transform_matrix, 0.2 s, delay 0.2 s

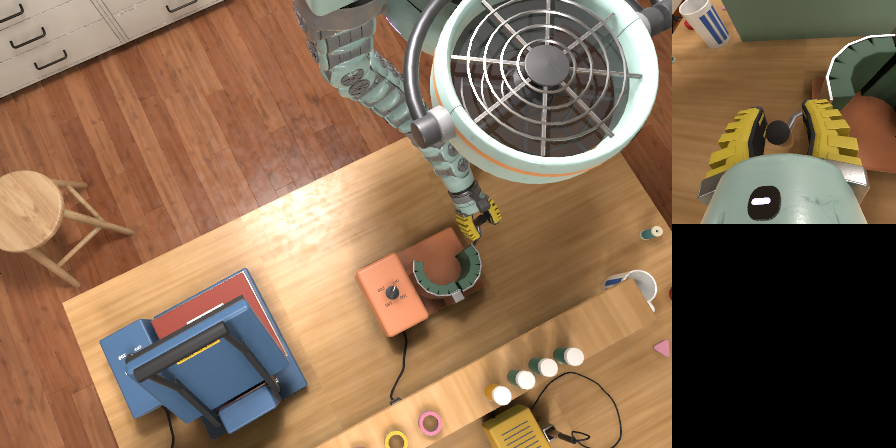R 32 353 124, -17 80 -58, 98 20 0, 40. Camera 464 416 1337, -10 -18 -98, -89 45 0
matrix: -0.115 0.979 -0.167 0.032 0.564 0.203 0.800 0.353 0.818 -0.003 -0.576 0.124; gripper: 0.040

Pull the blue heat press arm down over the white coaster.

matrix: -0.118 0.979 -0.164 0.030 0.558 0.202 0.805 0.350 0.822 0.003 -0.570 0.127; gripper: 0.054
